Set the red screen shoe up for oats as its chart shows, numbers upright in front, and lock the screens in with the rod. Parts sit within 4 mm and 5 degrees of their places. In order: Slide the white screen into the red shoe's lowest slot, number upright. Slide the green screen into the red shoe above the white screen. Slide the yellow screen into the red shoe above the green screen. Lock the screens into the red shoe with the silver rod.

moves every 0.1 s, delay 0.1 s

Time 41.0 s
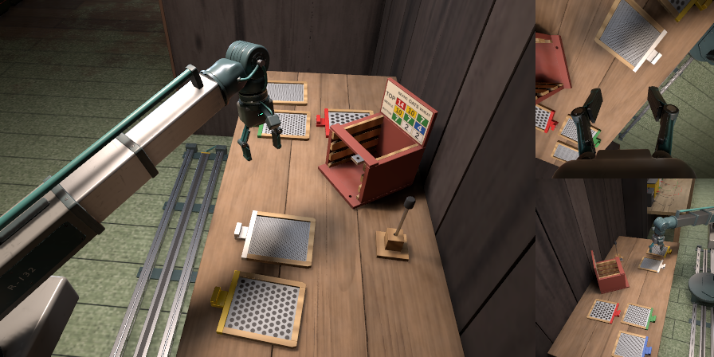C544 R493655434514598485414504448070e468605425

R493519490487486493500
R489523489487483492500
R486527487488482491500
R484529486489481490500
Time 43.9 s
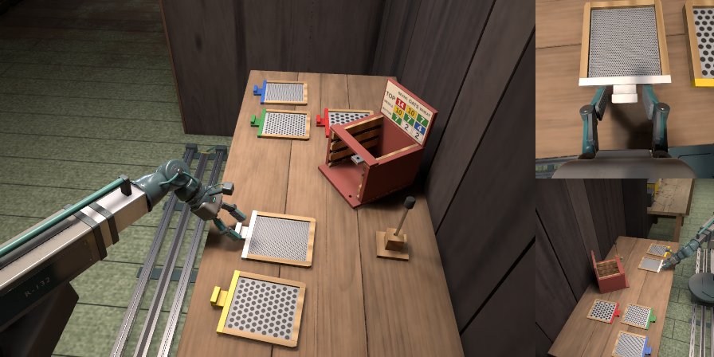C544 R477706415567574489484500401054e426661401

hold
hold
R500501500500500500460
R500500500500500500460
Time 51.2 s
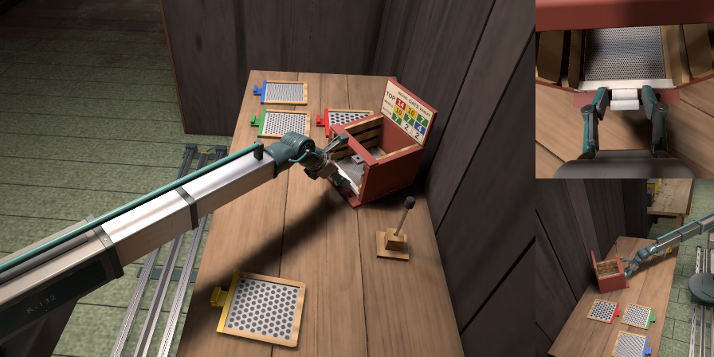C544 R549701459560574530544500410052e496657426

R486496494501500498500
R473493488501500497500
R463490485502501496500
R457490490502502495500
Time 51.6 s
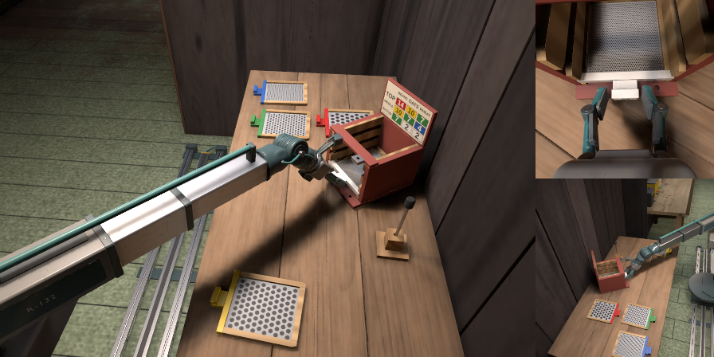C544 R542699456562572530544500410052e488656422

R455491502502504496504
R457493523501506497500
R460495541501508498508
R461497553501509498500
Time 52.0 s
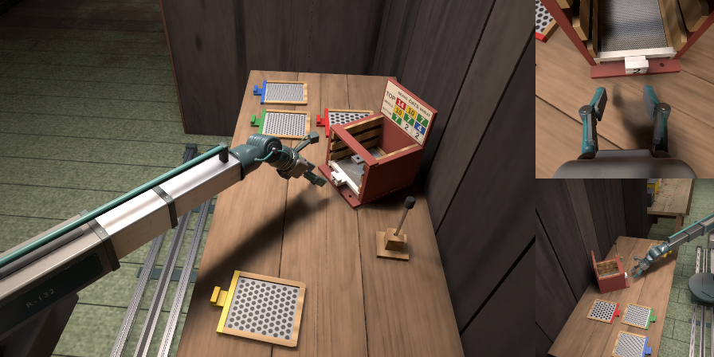C544 R528696461567569528539500408060e473655427

R461498559501510499503
R461498561500510499500
R461497561500511499503
R461498561500511499500
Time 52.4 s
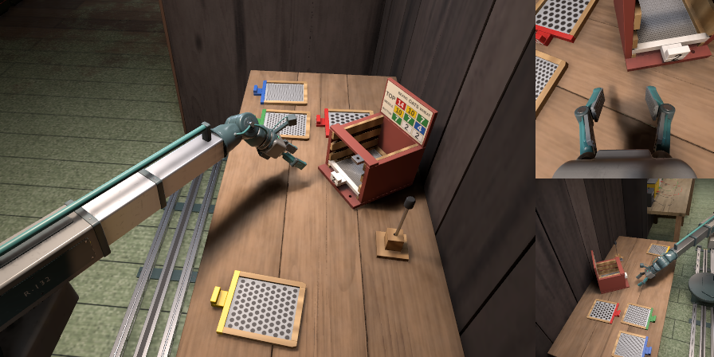C544 R515696480570568520528500404067e461655448

R461498560500511499500
R464498556500511499503
R468498549500511500500
R476498536500510500500
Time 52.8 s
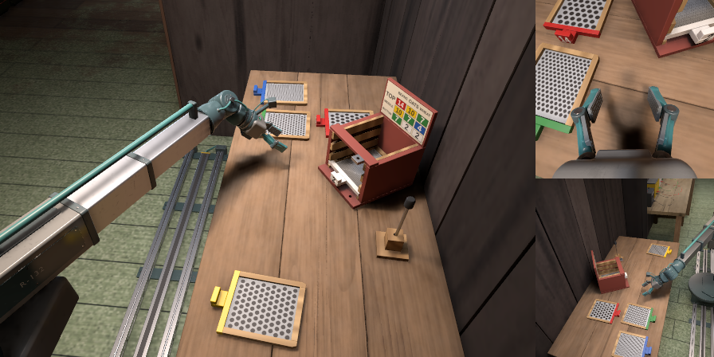C544 R504695499573567511515500401070e450655470

R483499526500509501500
R485500523500508501500
R482499527500508502500
R476499538500508502500
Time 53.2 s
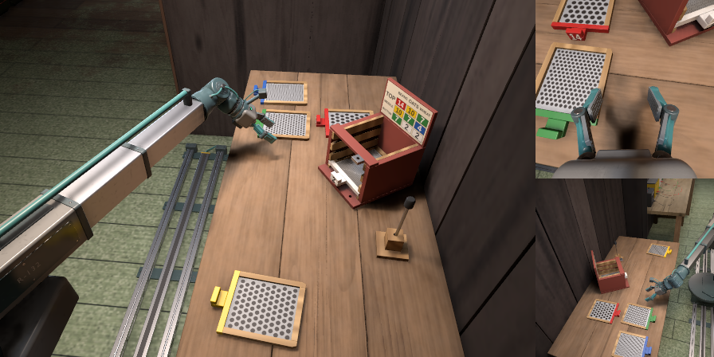C544 R498695507573568504505500400070e445655483

R469498549500508502500
R465498556500508502500
R463498560500508502500
R464498557500507501500
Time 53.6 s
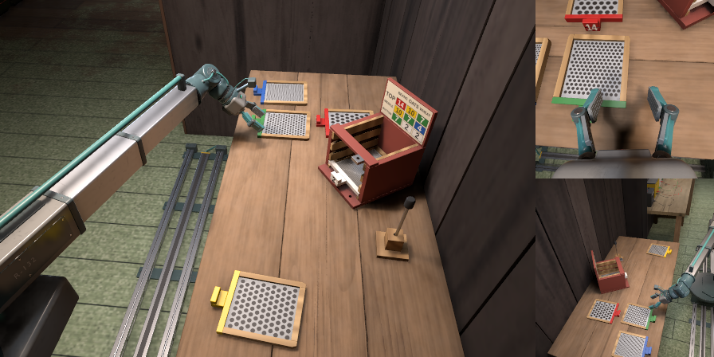C544 R487694524572570497496500400070e437653503

R467499552500506501500
R474499541500505501500
R482499529
R489499517
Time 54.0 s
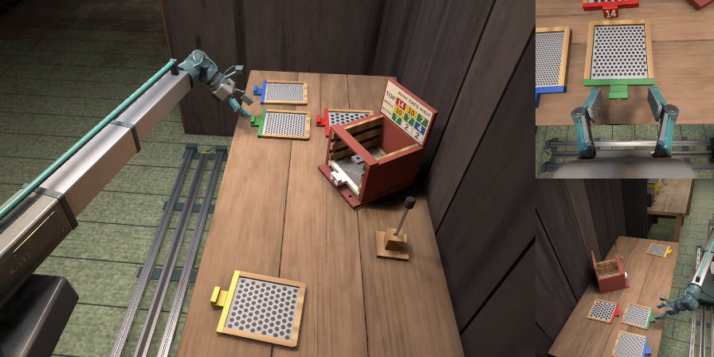C544 R478694539571570493490500401070e430653519

R495500508
hold
hold
hold
R502504499500500501497
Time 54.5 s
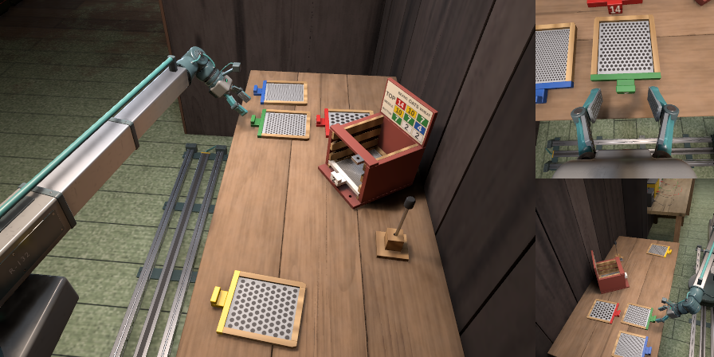C544 R477694541570571492489500401070e429653521

R505509499500500502489
R510518498501500503500
R515525498501500503485
R518530498501500503500
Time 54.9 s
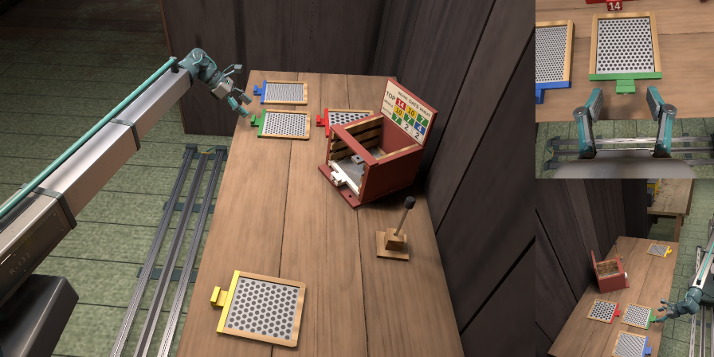C544 R479697540569572493489500401056e432656521

R518530498500500503500
R516526498
R513518498
R508510499
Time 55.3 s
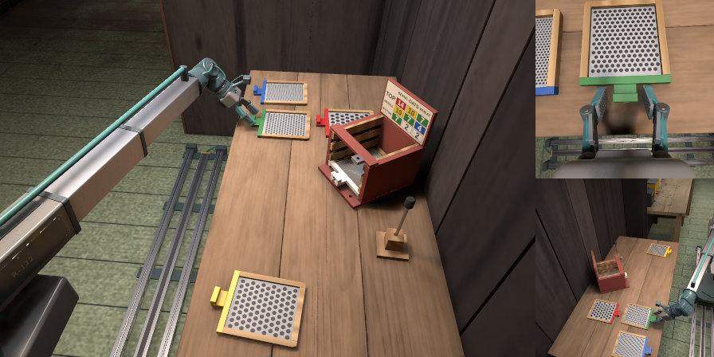C544 R484707540567574493489500401054e438663520

R504505499
hold
R500501500500501500460
R500500500500501500460
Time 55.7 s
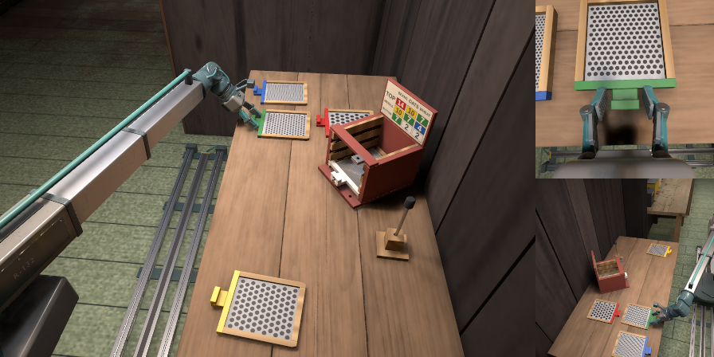C544 R486708540567574493489500401054e439664520

R500500500500500500460
R500500500500500500460
R500501500500500500490
R500501500500500500490
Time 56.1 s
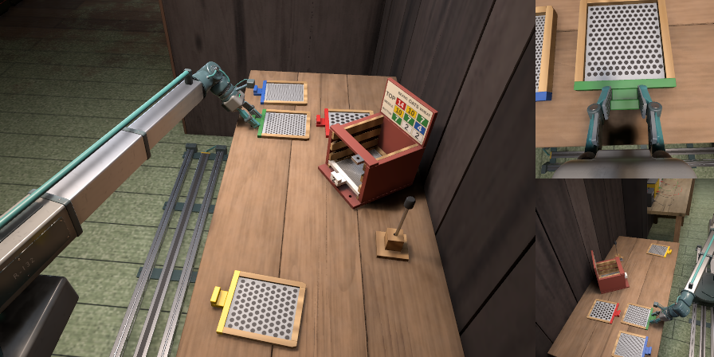C544 R486708540567574493489500401039e439664521

R500500500500500500490
R500496500
R500491500
R500483500
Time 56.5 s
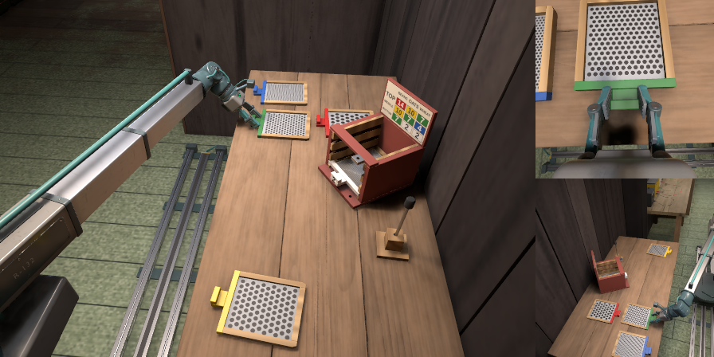C544 R486708540566575493489500401039e439663520

R500477500
R500477500
R500481500
R500488500
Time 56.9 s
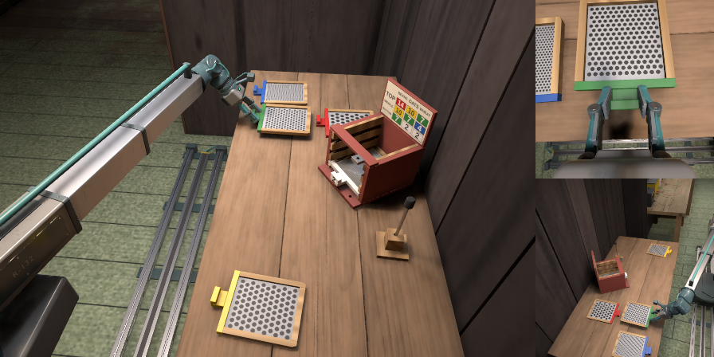C544 R486701540566575493489500401039e439657520

hold
hold
hold
hold
R500497493500499499500
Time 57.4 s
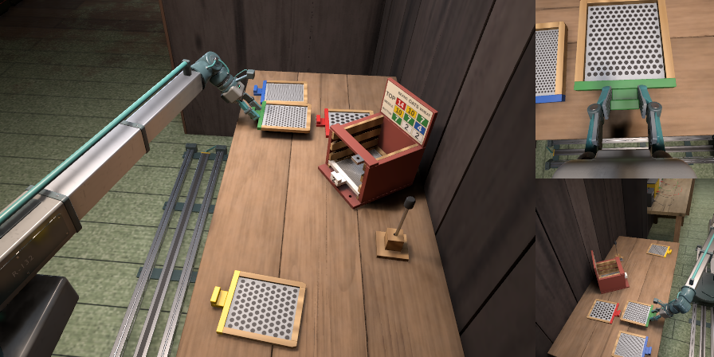C544 R486700540566575493489500401039e439656520

R500495485500498499500
R501492470500495498500
R501489458500493498500
R501486445500492498500
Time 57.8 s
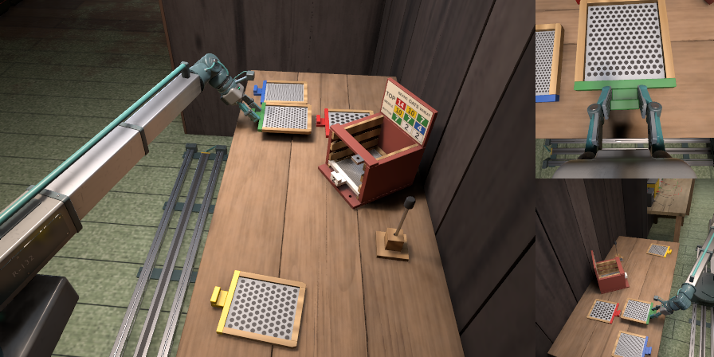C544 R486698532567574496493500400039e439654511

R501484437500491498500
R500483432500490497500
R500482431500490496500
R498482436500491496500
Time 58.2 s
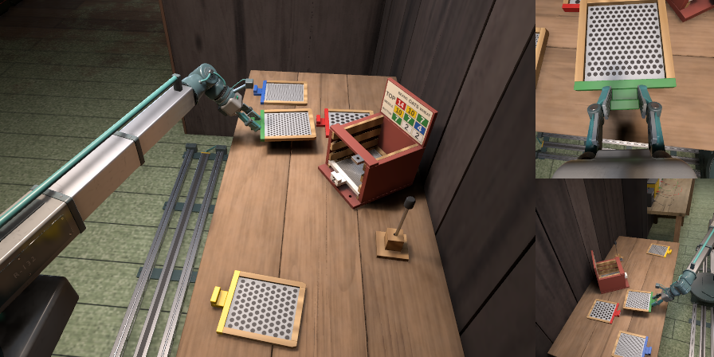C544 R486692511569573504505500400039e437650486

R497484443500492496500
R497487456500494496500
R496489466500495496500
R498491468500495496500
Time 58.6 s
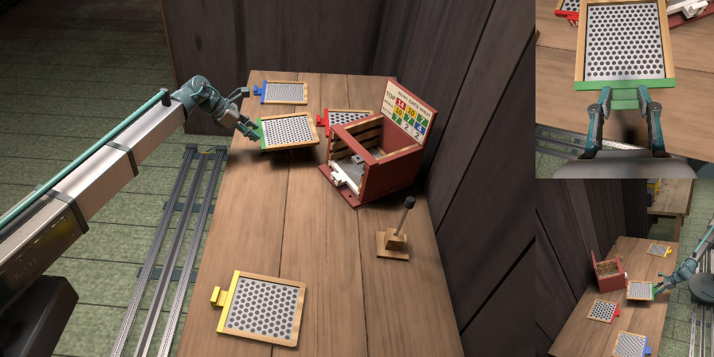C544 R485688496571570509512500401039e435648470

R500492463500494497500
R504494452500492498500
R509496442501491499500
R513499436500490500500
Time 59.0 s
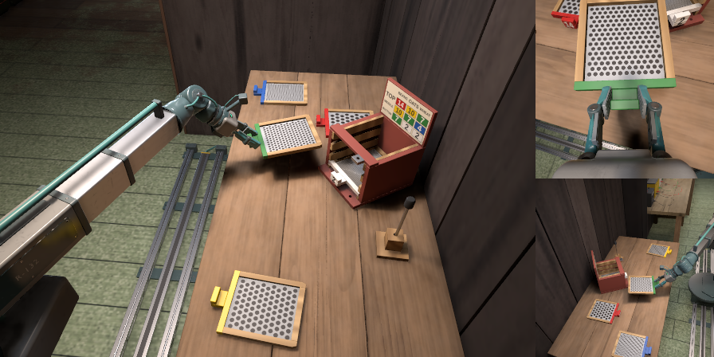C544 R486686481571568515521500402039e434647450

R518502432500490501500
R520504432499490502500
R522506432499490503500
R523506433499490503500
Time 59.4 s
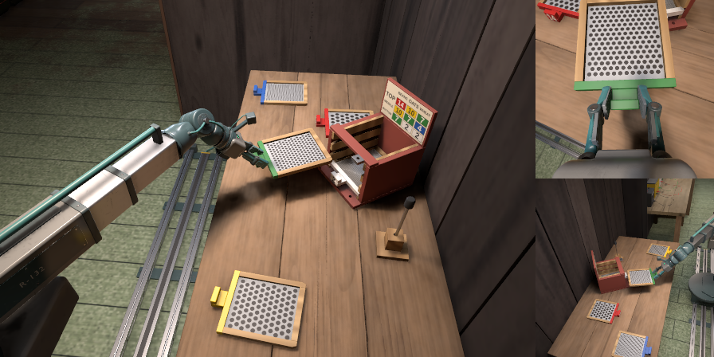C544 R492687459567571523533500406039e440647425

R525507436499490503500
R525506445499492502500
R525506456499493502500
R522504474
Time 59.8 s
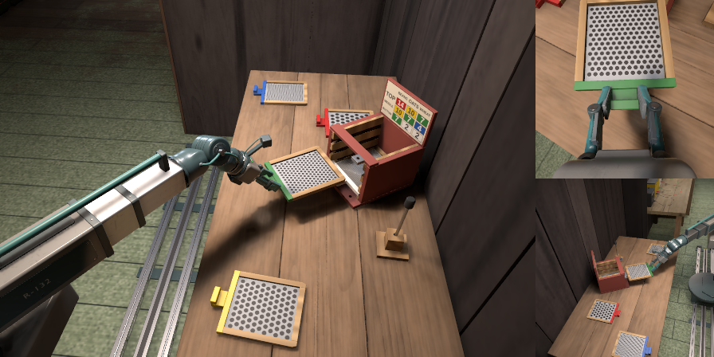C544 R500690440561573529543501410039e449647405

R519502488
R512501498
hold
R502500500500499499500
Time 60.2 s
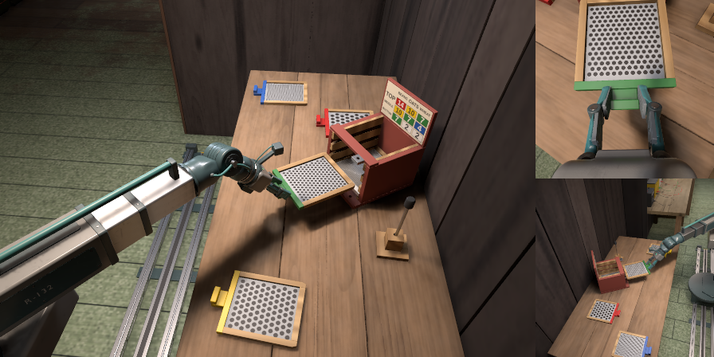C544 R505690437560574530544500410039e453647402

hold
hold
R500499500
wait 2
R504499503
R509499505
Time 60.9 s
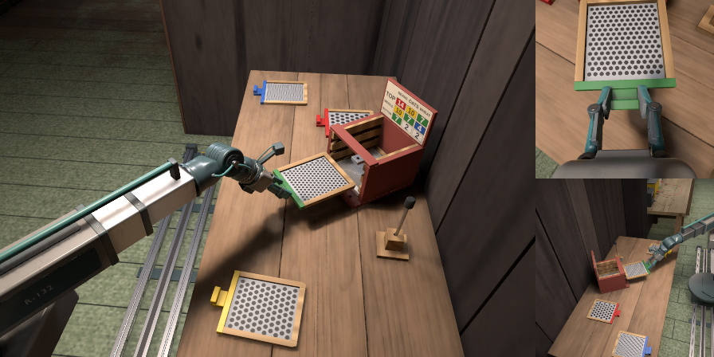C544 R506690437560574530545500411039e454647402

R515499508
R520500510
R527500514
R534500517
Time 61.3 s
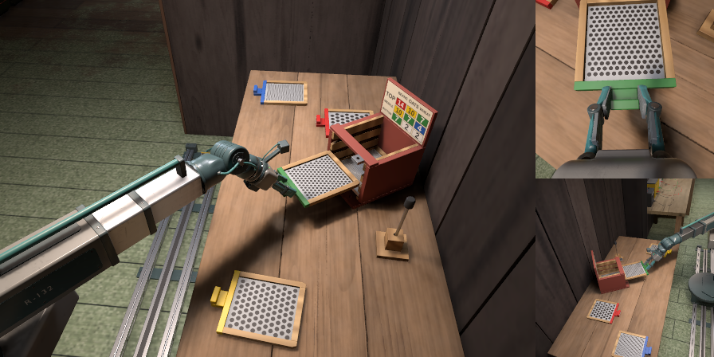C544 R510690440560574530545500411039e460648405

R540499520
R543499522
R545499522
R546500523
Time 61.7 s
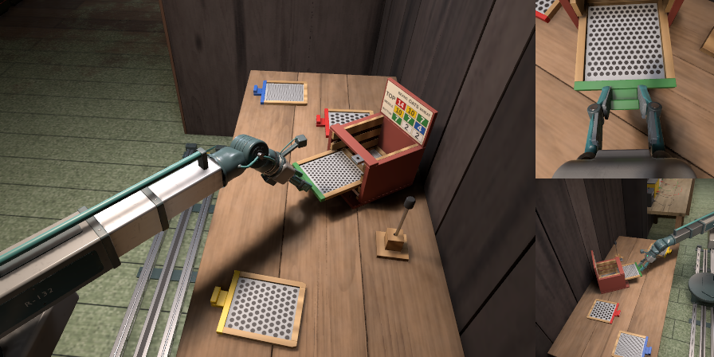C544 R523690446560574530545500411039e473648413

R546500523
R545499523
R543499521
R539499519
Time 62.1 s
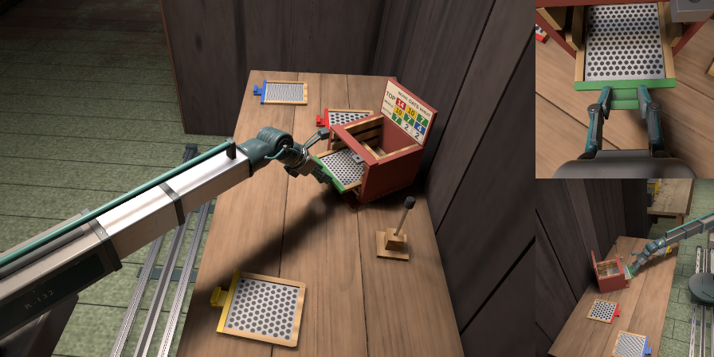C544 R538691454560574530545500411039e487648421

R531500515
R522500511
R512500506
R506500503
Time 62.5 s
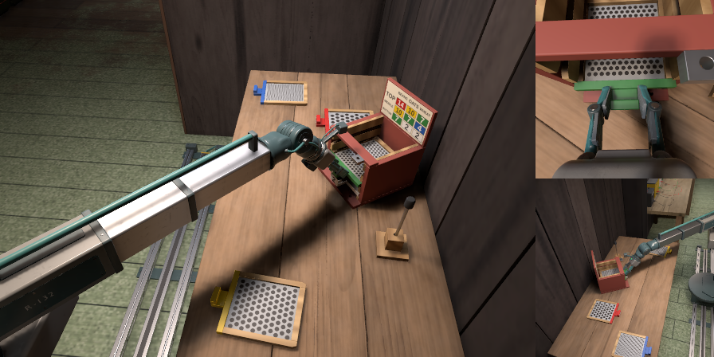C544 R548691458560574530545500411039e495648425

hold
hold
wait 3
R500500500500500501513
hold
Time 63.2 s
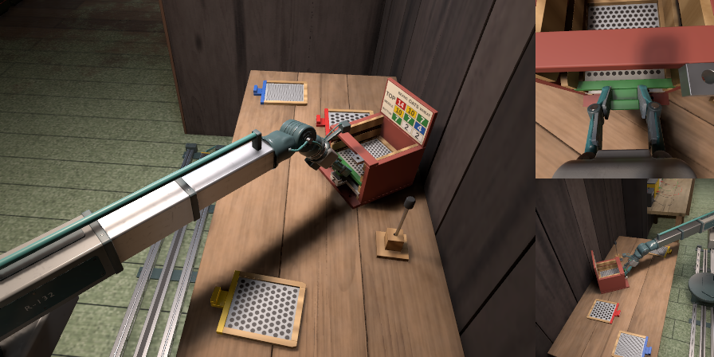C544 R549691459560574530545500411039e496648425

hold
hold
hold
hold
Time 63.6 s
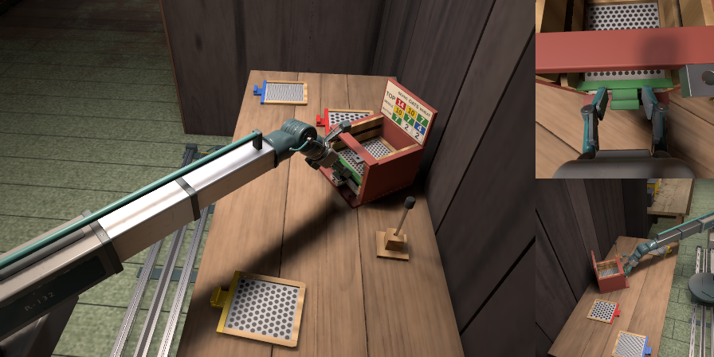C544 R549691459560574530545500411052e496648425

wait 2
R496499498500500499500
R490497496501500499500
R481495491501500498500
R474493487502500497500
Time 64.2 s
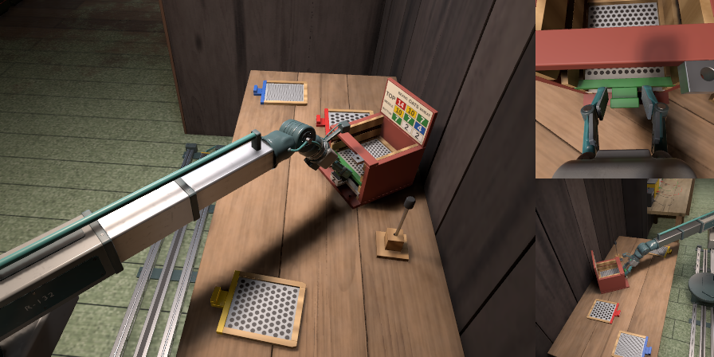C544 R547690458560574531545500411052e493647424

R469492484502500496500
R468491484502500496500
R473492486
R480494490501500498500
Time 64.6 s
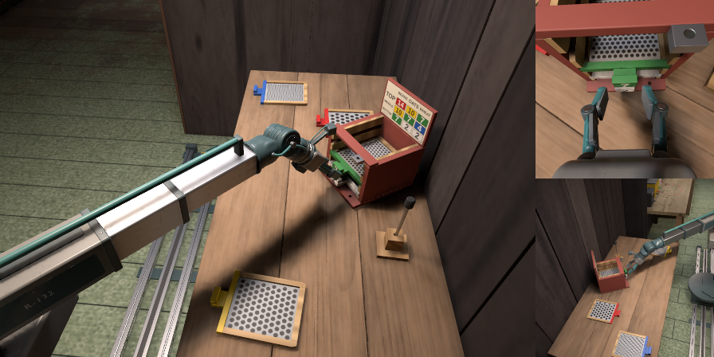C544 R538687453563571532545500411052e482647418

R488497494
hold
hold
hold
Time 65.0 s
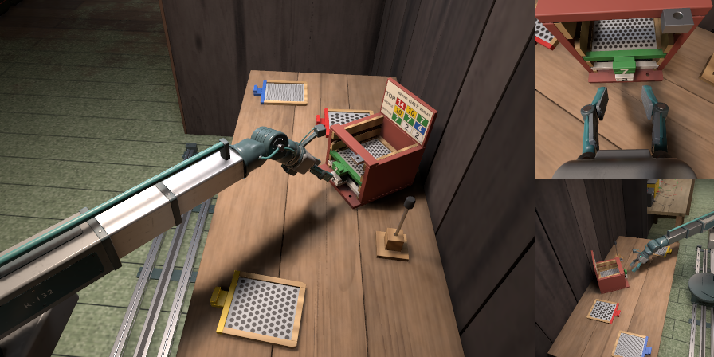C544 R534686451564569533545501411052e479646416

hold
B500497500
B500485500
B500469500
B500455500
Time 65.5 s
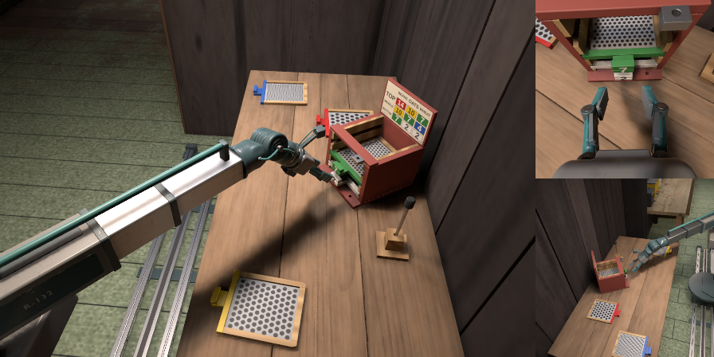C544 R533687448564570532545500411052e478646410

B500447499
B500445499
B500449500
B500457500
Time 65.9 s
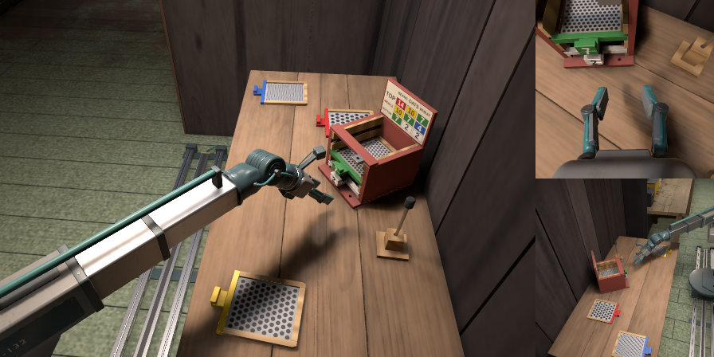C544 R531686424564569533545501411052e476646386

B500470500
B500487500
hold
hold
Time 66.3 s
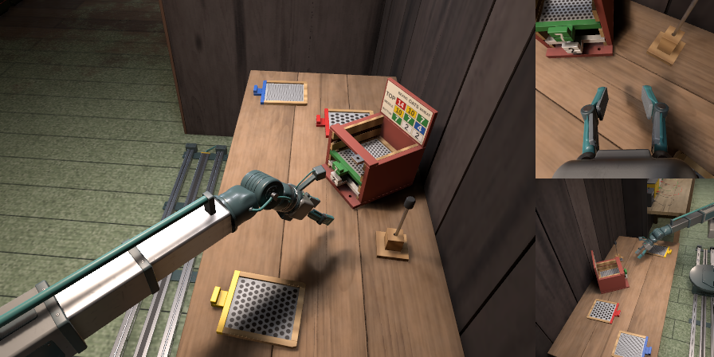C544 R530686413564569533545501411052e475646378

hold
hold
hold
hold
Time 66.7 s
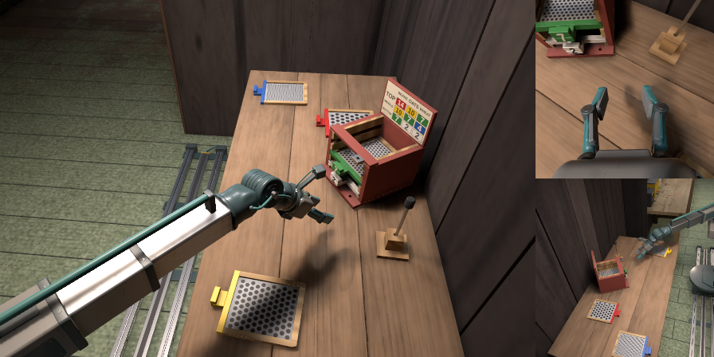C544 R530686414564569533545500411052e475646379

R495501496500502500500
R488501492500503500503
R476503485500506500500
R465504478500509500507
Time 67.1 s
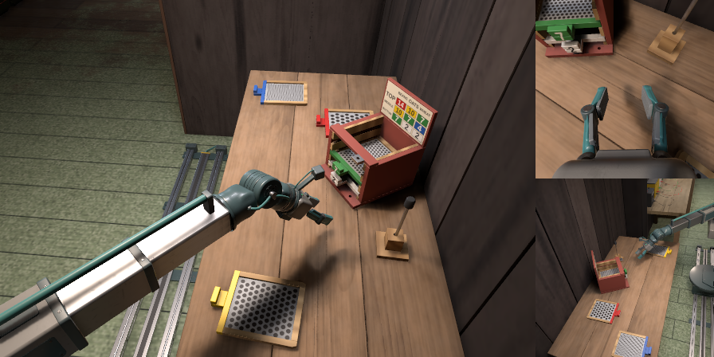C544 R528687412565570531543500410053e471647377

R454506470500513501500
R447507465499515501504
R443507463499516501500
R442507462499516501503
